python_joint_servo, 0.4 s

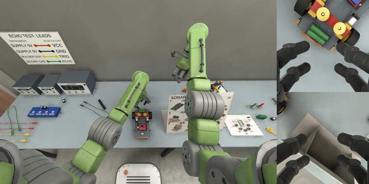R joints 6 26 82 10 72 -161 108, 589 -253 1142, 0 0 -100, 74 -68 0, 42, tips 19 -29 147, 18 29 147, -18 29 147, -18 -29 147. L joints -25 2 79 18 42 -122 15, 517 -14 947, 0 0 -100, -62 79 0, 37, tips 18 26 147, 18 -27 147, -18 -27 147, -18 26 147. Torso joints 767. Base. Head 0 52. Camera 108 -5 1607, 62 0 -79, 0 -100 0
right.servo_j([0.103, 0.449, 1.424, 0.179, 1.253, -2.814, 1.892])
right.gripper.move(0.042)
right.move_thumb(0.019, -0.029, 0.147)
right.move_index(0.018, 0.029, 0.147)
right.move_middle(-0.018, 0.029, 0.147)
right.move_ring(-0.018, -0.029, 0.147)
left.servo_j([-0.444, 0.028, 1.370, 0.316, 0.735, -2.122, 0.269])
left.gripper.move(0.037)
left.move_thumb(0.018, 0.026, 0.147)
left.move_index(0.018, -0.027, 0.147)
left.move_middle(-0.018, -0.027, 0.147)
left.move_ring(-0.018, 0.026, 0.147)
torso.move(0.767)
base.move(0.000, 0.000, 0.000)
head.move(0.000, 0.902)

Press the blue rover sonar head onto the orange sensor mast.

right.servo_j([0.126, 0.422, 1.462, 0.175, 1.270, -2.823, 1.883])
left.servo_j([-0.467, 0.016, 1.388, 0.317, 0.731, -2.129, 0.293])
left.move_middle(-0.018, -0.026, 0.147)
base.move(0.039, 0.057, 0.000)
